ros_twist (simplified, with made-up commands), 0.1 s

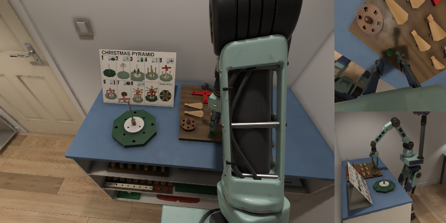R 469 -39 94, -4 -8 -100, 86 -51 0, 39. Base. Head 5 48. Camera -2 142 680, 67 6 -74, 9 -100 0

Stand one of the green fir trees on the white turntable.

twist: {linear: {x: 0.001, y: 0.002, z: -0.088}, angular: {x: 0.00, y: 0.00, z: 0.00}}
gripper: {position: 0.039}
cmd_vel: {linear: {x: 0.000, y: 0.000}, angular: {z: 0.00}}
head: {pan: 0.00, tilt: 0.00}
